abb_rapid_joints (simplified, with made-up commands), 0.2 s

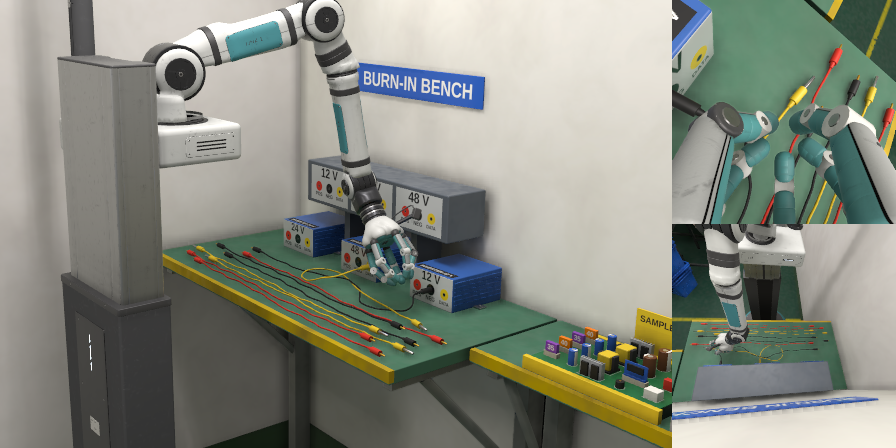R joints 14 66 104 91 -39 91, 495 -267 95, -2 -64 -77, -94 27 -20, 26, tips 0 -21 147, 20 -6 147, 12 17 147, -12 17 147, -20 -7 147. Torso joints 902. Base. Camera -895 -1759 752, 60 76 -25, 78 -62 1
MoveAbsJ [13.7,65.7,103.6,91.1,-38.9,91.4], v10, fine, tool0;
g_MoveTo 25.9;
Set_thumb [0.0,-21.3,146.8];
Set_index [19.8,-6.4,146.8];
Set_middle [12.0,16.9,146.5];
Set_ring [-11.9,17.0,146.8];
Set_little [-19.7,-6.6,146.5];
Set_torso [901.8];
Set_base [0.0,0.0,0.0];

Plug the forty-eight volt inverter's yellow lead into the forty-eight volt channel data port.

MoveAbsJ [14.1,68.6,96.7,103.7,-41.3,85.5], v300, fine, tool0;
g_MoveTo 25.8;
Set_thumb [0.0,-21.4,146.3];
Set_index [20.1,-6.7,146.6];
Set_middle [12.2,17.0,146.2];
Set_ring [-12.2,17.4,146.5];
Set_little [-19.8,-6.7,146.5];
Set_base [0.1,0.0,0.0];
